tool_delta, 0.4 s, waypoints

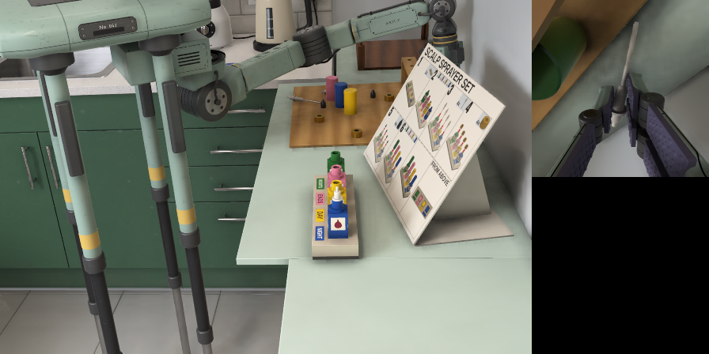R 462 648 1744, 10 99 -12, 78 0 63, 12. Base. Camera 1585, -3 44 90, 100 7 0

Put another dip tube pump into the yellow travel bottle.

R462463507501499502488
